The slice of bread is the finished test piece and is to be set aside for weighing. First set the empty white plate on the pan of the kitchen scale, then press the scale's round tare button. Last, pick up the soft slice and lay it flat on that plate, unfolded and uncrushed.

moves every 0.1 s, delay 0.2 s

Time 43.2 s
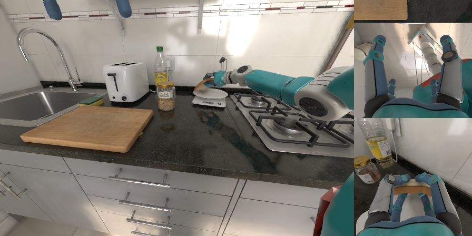C529 R543538430442528577568568527018t500483623i516500623m500515623r484500622e589521318 L468488290500600500580500560126t500573623i573500623m500427623r427500623e413444244

R508508491487500490500t500495501i505500501m500506500r495500501
R506508493485500489500i505500501r495500501
R504505494485500489500t500491500i510500500m500511500r490500500
R504504495485500489500t500492500m500509500r491500500
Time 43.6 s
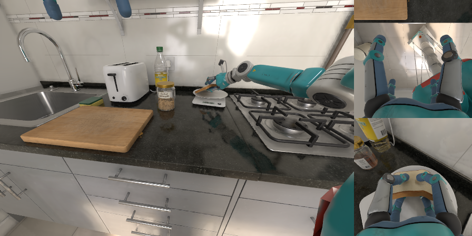C529 R546544426449553567579560513028t500479623i521500623m500520623r479500623e594515320 L468488290500600500580500560126t500573623i573500623m500427623r427500623e413444244

R503503496487500490500
R502502497490500492500
R502500497t500496500i504500500m500504500r496500500
R502497498498500499500t500496500i505500500m500504500r496500500
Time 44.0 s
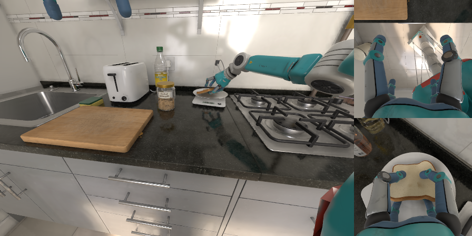C529 R547547425457569558586551503043t500472623i528500623m500528623r472500623e593508325 L468488290500600500580500560126t500573623i573500623m500427623r427500623e413444244

R502496498t500495500i506500500m500505500r495500500e500502499
R502496498
R502497497t500495500i505500500m500505500r495500500
R502496497m500504500r496500500
